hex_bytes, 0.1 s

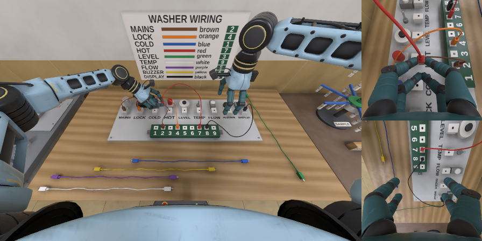R 177 329 327, -1 100 0, 0 0 100, 85, tips 19 -51 131, 19 51 131, -19 51 131, -19 -51 131. L -112 458 432, 63 78 4, 0 5 -100, 7, tips 19 11 130, 19 -13 130, -19 -5 132, -19 4 132. Base. Camera 560, 0 81 58, 100 0 0

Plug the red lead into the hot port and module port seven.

8008008008008008003D0800800800800800800800800800800800800800800800800800800FFF800800800800800800800800800800800800800800800
